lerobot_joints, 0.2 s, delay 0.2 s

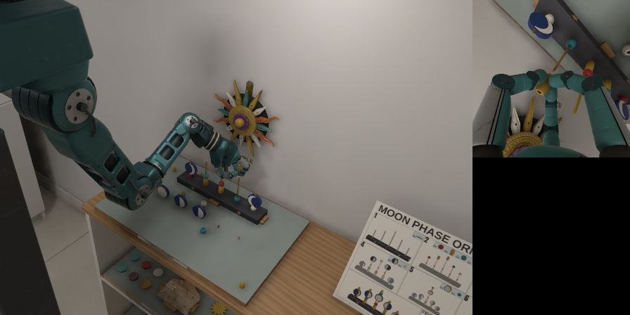R joints -2 20 88 -54 -80 -88, 596 -100 174, 46 -21 -86, -4 97 -26, 9, tips 0 -16 152, 5 3 146, -14 8 152. Torso joints 803. Base. Camera -302 -552 952, 72 37 -58, 50 -86 8
{"j1.pos": -2.4, "j2.pos": 19.6, "j3.pos": 88.3, "j4.pos": -54.0, "j5.pos": -79.8, "j6.pos": -87.5, "grip.pos": 6, "thumb_x.pos": 0.0, "thumb_y.pos": -16.2, "thumb_z.pos": 151.7, "index_x.pos": 5.0, "index_y.pos": 2.9, "index_z.pos": 146.2, "middle_x.pos": -13.9, "middle_y.pos": 8.0, "middle_z.pos": 151.8, "t1.pos": 803.2, "forward.pos": 0.0, "left.pos": 0.0, "turn_left.pos": 0.0}

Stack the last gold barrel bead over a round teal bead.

{"j1.pos": -2.4, "j2.pos": 18.5, "j3.pos": 88.0, "j4.pos": -54.8, "j5.pos": -77.7, "j6.pos": -84.6, "grip.pos": 0, "thumb_x.pos": 0.0, "thumb_y.pos": -7.4, "thumb_z.pos": 147.7, "index_x.pos": 4.7, "index_y.pos": 2.3, "index_z.pos": 145.9, "middle_x.pos": -3.0, "middle_y.pos": 1.1, "middle_z.pos": 145.9, "t1.pos": 803.2, "forward.pos": 0.0, "left.pos": 0.0, "turn_left.pos": 0.0}
